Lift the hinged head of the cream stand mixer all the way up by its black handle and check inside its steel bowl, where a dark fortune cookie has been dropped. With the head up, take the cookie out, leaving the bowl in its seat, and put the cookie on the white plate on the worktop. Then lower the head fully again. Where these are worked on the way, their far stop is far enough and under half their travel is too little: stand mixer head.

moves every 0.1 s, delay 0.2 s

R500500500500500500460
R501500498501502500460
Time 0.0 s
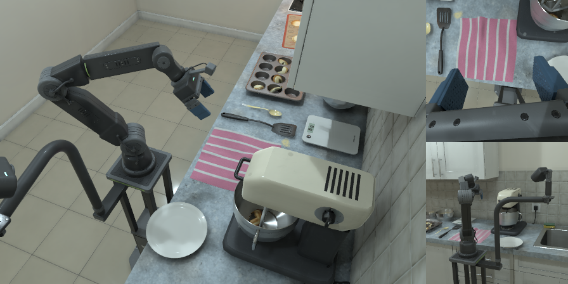C548 R495662440562578492490498401094

R502501495503504499460
R503502490506509497460
R505502485510514495460
R507503479513518494461
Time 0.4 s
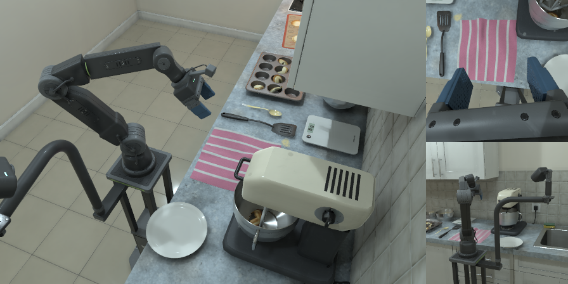C548 R496663439563577492486502401074

R508503475515522493500
R509504473516524493500
R509504472517524492500
R509504471518523492500
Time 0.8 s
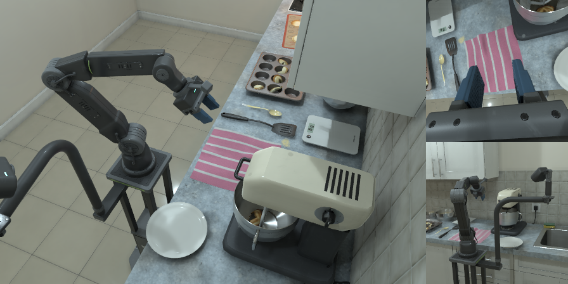C548 R499664430567573489460523411038

R509504471518523492500
R509504472518523491500
R508504472518522491500
R508504471518522490500
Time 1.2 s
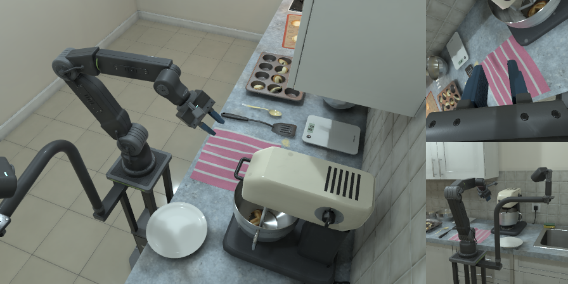C548 R503666418571569484438550439031

R509503471518522490500
R509503472518522490500
R508504472518522490500
R507504473517520490500
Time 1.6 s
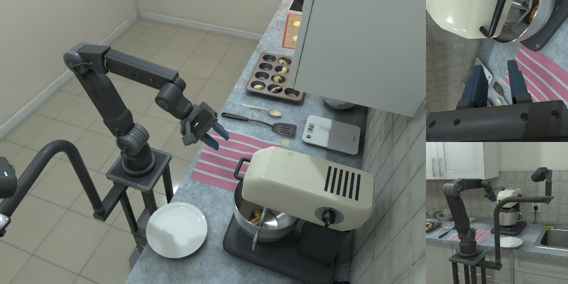C548 R506667406574563479433571477031

R506503476515517491500
R505502482511513493500
R503501488507509495500
R502500493504505497500
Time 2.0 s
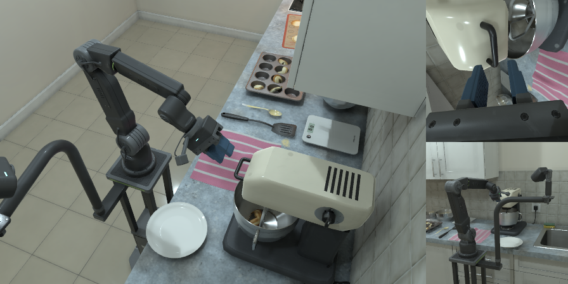C548 R509669395576559473442581513031

hold
hold
R500501500
R502502499
R505504498
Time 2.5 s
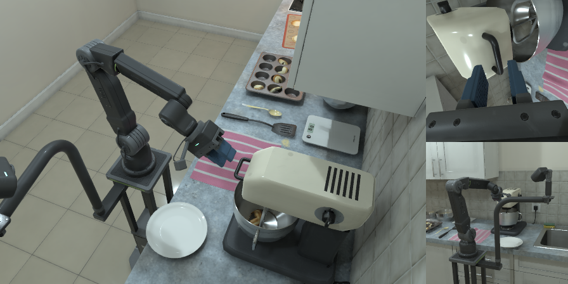C548 R510669392576558471446582521031

R510508497
R514511496
R516512495
R515511494
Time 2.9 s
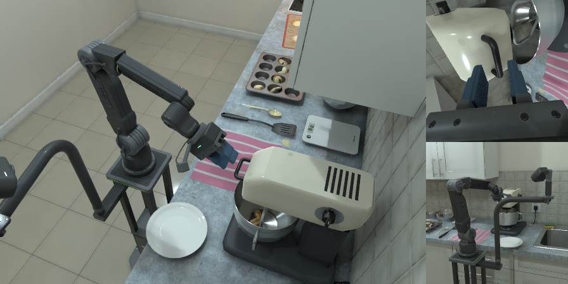C548 R512671392576558471446582521031

R512509495
R508506497
R504503499
hold
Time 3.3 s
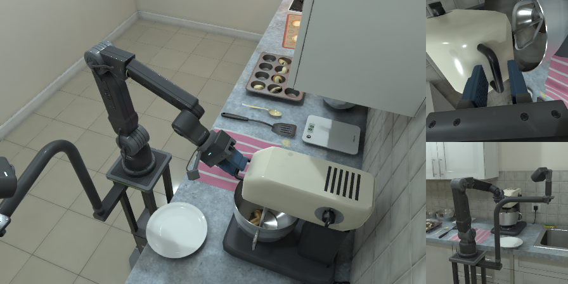C548 R518676389576558471446582521031

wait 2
R499500500500500500469
hold
R500500500
hold
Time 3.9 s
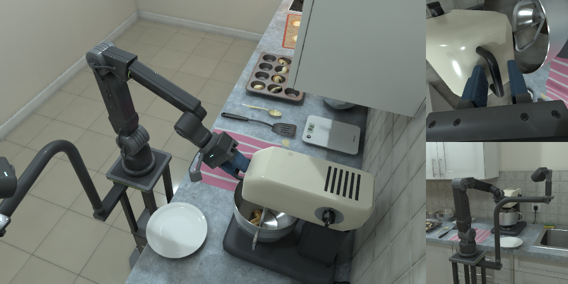C548 R519676389576558471446582521031

hold
hold
hold
hold
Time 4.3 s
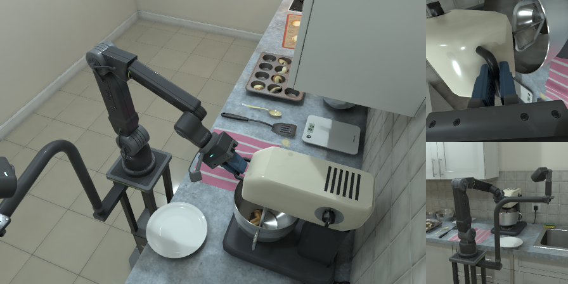C548 R519676389576558471446582520011

R501496500
R502490499
R505478498
R509464496
R514454494
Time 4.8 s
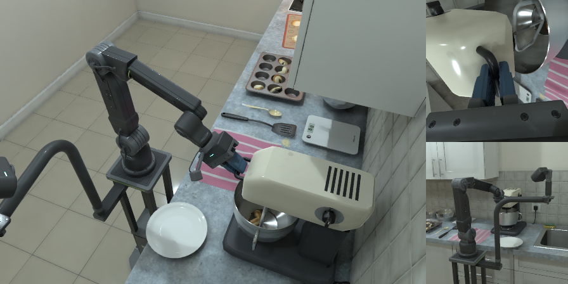C548 R519676389576559471445581520011

R518452493500502497500
R520455492
R522458491
R522464491
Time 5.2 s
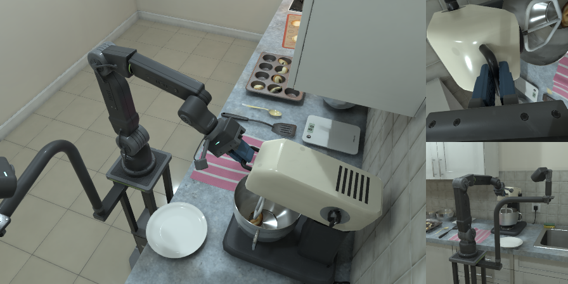C548 R524660387576559472445581520011

R520471492
R516477494
R513481495
R511482495
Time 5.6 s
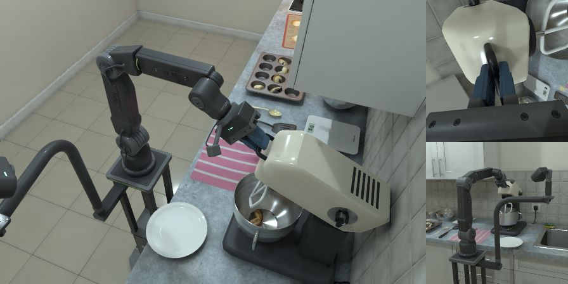C548 R531646385576559471445581521011

R510482496
R508482497
R510477496
R512475495
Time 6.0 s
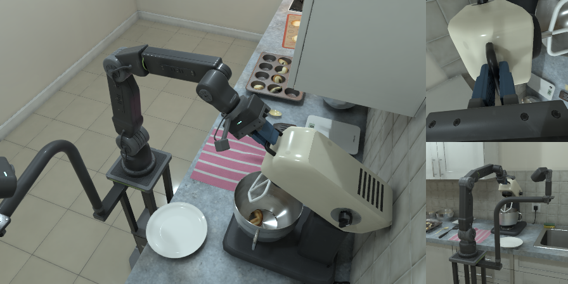C548 R535641383575560472444580521011

R512476495
R513477495
R514478495
R514478494
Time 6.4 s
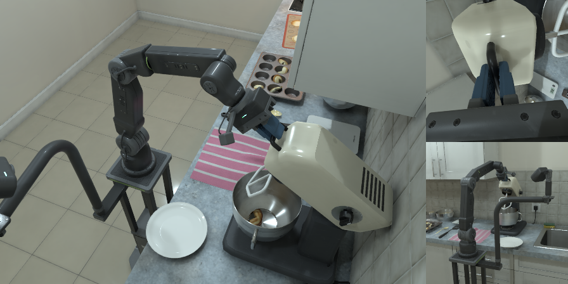C548 R537634382575560472444580522011

R515480494
R515481494
R515482494
R515486494
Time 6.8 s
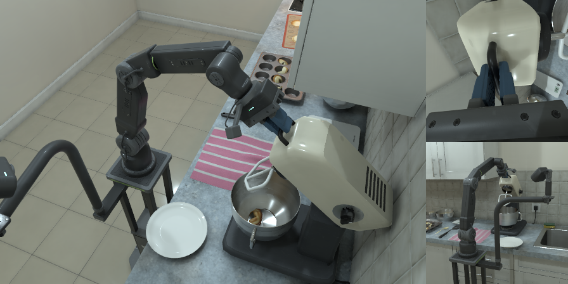C548 R541628381575560472444580522011

R515490494
R514494494
R514499494
R515503494
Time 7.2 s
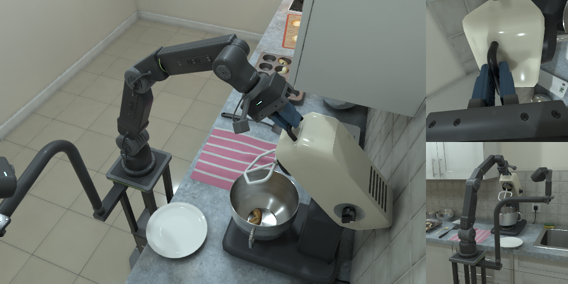C548 R544623379575559471445581522011

R516504494
R516504494
R508499497
R506498498
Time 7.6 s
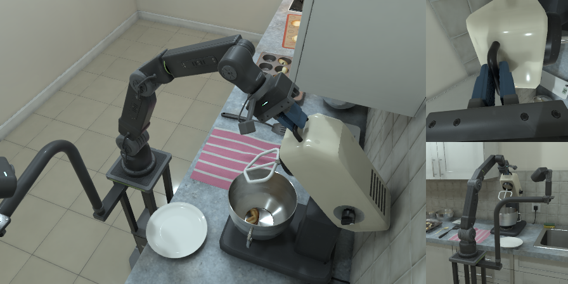C548 R548623378575559471445581522011

hold
hold
R506498498499500498538
hold
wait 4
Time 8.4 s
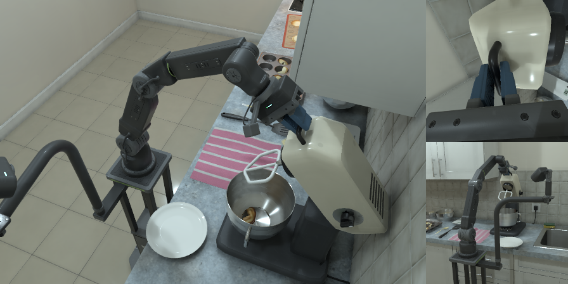C548 R549623377576558471446581522018

hold
hold
R499500500
R495497502
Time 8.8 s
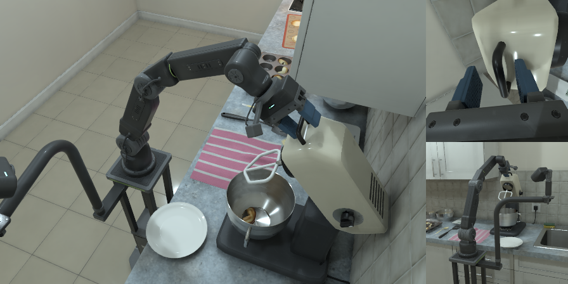C548 R550623377576557470447582521049

R489494504
R481491509498499501500
R477491513496499502500
R477498518492498505500
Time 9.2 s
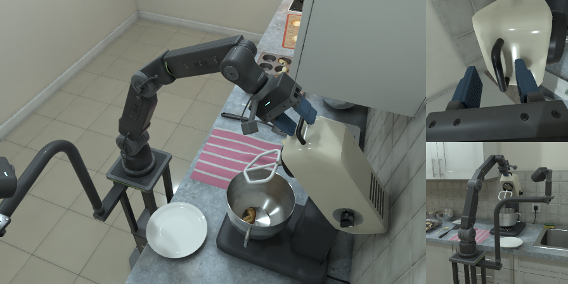C548 R547621378576557470447582521049

R481508521489497508500
R484515523486497511500
R487520522485497512500
R489522520486498513500
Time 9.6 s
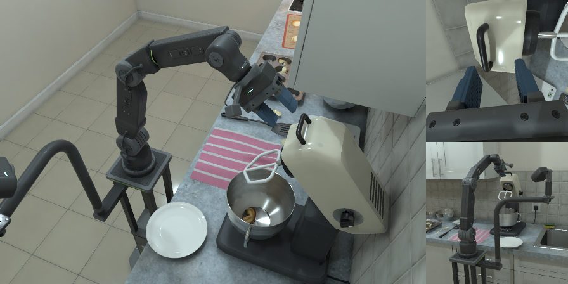C548 R538622386573559465439579509049

R490524519487499515500
R491525517488499516500
R492526516488500516500
R493526514489500516500
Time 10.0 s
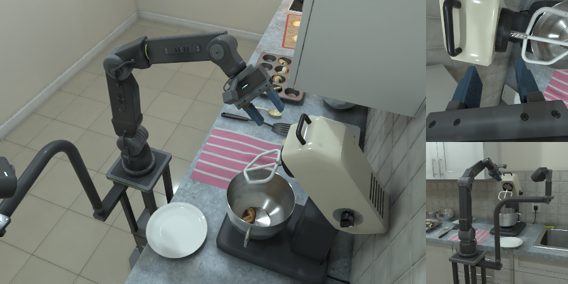C548 R533632395561565454424565491049

R494526513489501516500
R495527512490501517500
R496528511490501517500
R497528509491502517500
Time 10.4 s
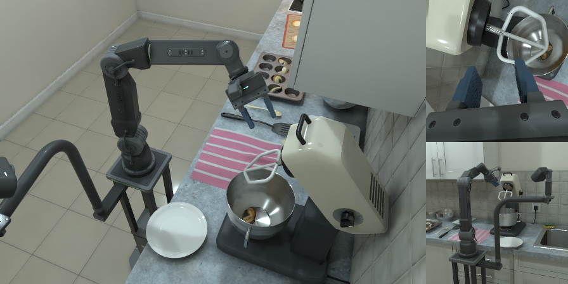C548 R530643401545568442411543483049

R497528509491502518500
R498527508492502518500
R498527506492503518500
R499527504493503518500
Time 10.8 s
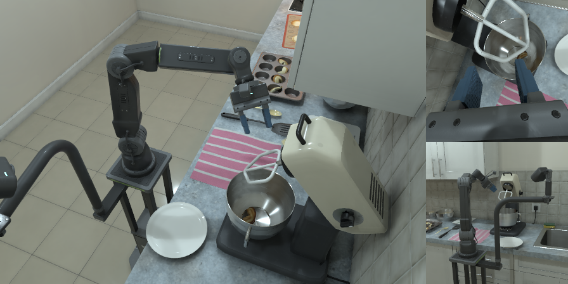C548 R529655405525569432403516481049

R500527503493503518500
R501527502494503519500
R501527500495503519500
R502526498497503519500
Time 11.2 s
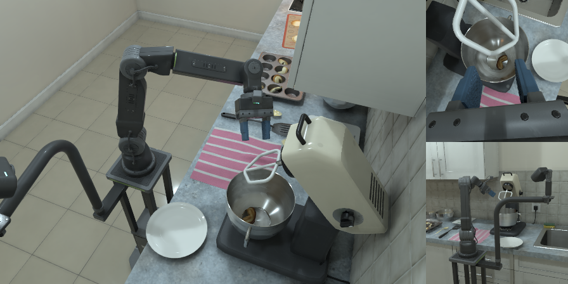C548 R529666406504565424402488485049

R504524496498503519500
R505524493500503519500
R506523491502503519500
R507522488505502519500
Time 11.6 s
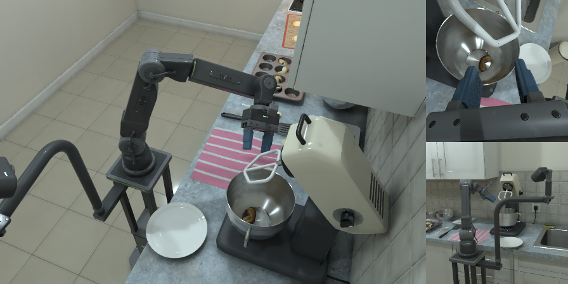C548 R530677405483560422409461490049

R507520485508502518500
R507520482510501516500
R507520479513501513500
R505520476515502510500
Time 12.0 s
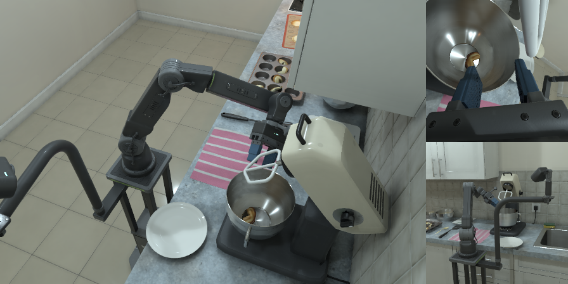C548 R533686400464559428422438488049

R503520475515504507500
R499521475514506502500
R496522476513509497500
R494523481511512494500
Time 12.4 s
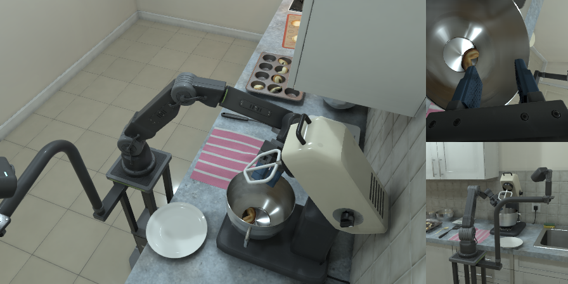C548 R535695390453567443430432477049

R494524486508515492500
R493523491504516490500
R493522494502517489500
R494521498500517489500
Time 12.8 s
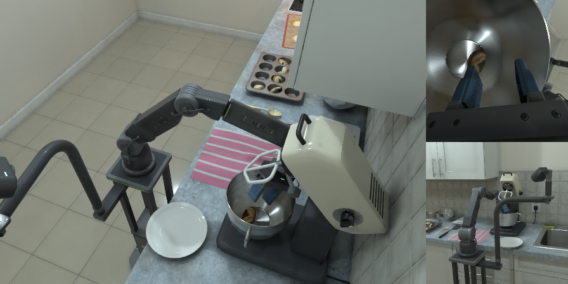C548 R532705382451579463420442482049

R495520500499517490500
R495519503499516490500
R496519503499516489500
R498520504499516489500
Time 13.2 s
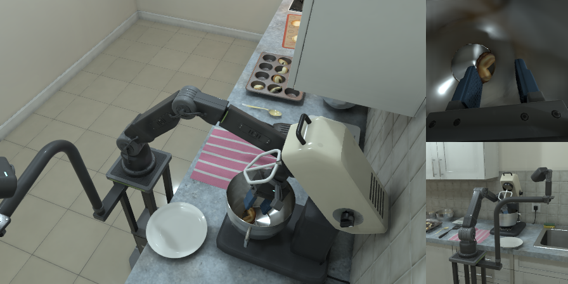C548 R530713381456586474411456504049

R500520505499515490500
R500516505500512492500
R500510503500508495500
R500505501500504497500
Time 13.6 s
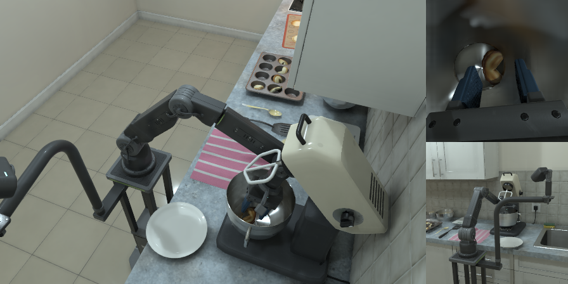C548 R529722383465592482408470525049

R500502501
R499500500500500500500
hold
R500500500
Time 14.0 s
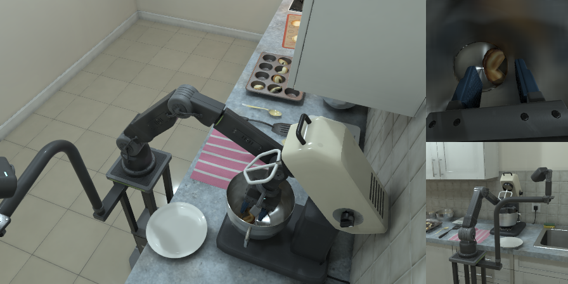C548 R529724384467593484408473530049

R501502501500501499500
R501506503499504496500
R501510503499506493500
R501513503500506492500
R501514502502505494500
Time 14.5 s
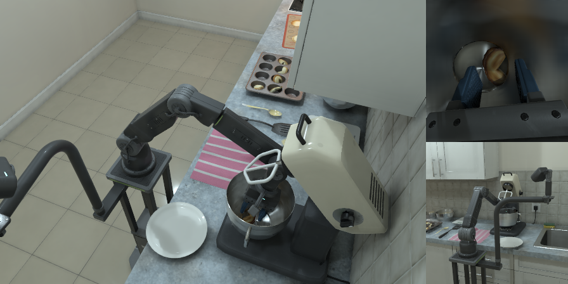C548 R529725385470594484409477533049

R502513501503502496500
R504510499502501497500
R506507498500500497500
R508503496497500495500
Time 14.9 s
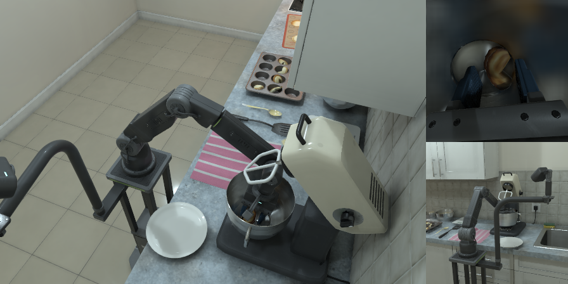C548 R530731385477597488409483538049

R510500495495500492500
R510499496495500491500
R508499497496499492500
R506499498497499495500
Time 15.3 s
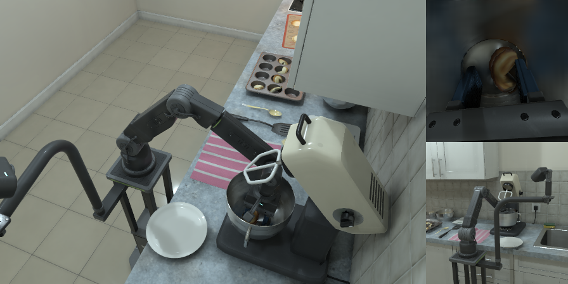C548 R533732384486598484408493539049

hold
hold
hold
R498501501500503500495
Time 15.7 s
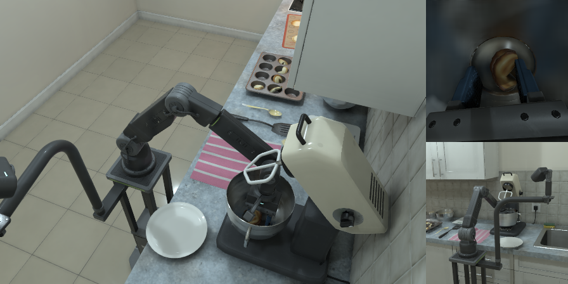C548 R535732383492598480408500538049

R497502501501505499500
R496504502501506499500
R496505502501506500500
R498506501
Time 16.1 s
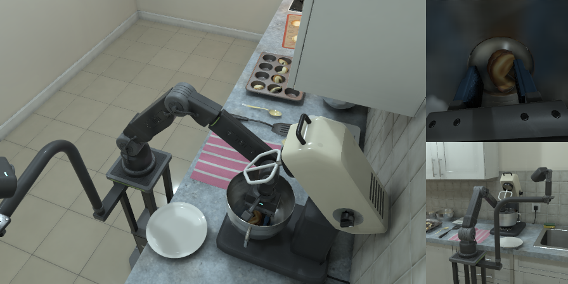C548 R535732383492598481409500542044

R500505500
R500503500
hold
hold
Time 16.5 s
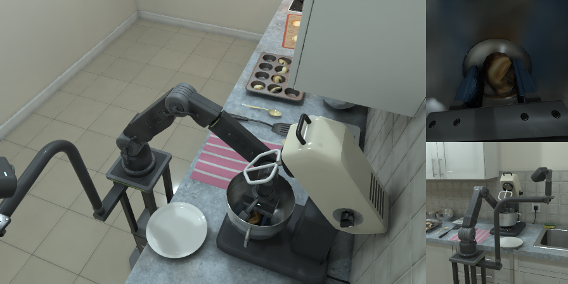C548 R534734384491598482411500546043

hold
R500502500500500500497
R500500500
hold
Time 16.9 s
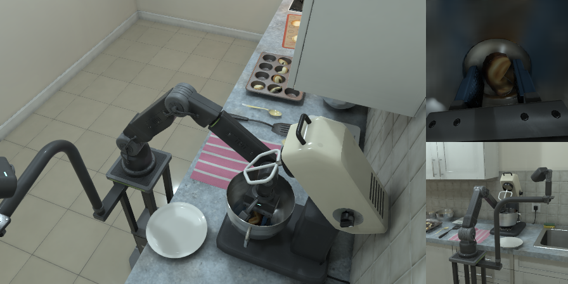C548 R534734384491598482411500546043

R500500500499500500497
hold
R500500500500500500497
hold
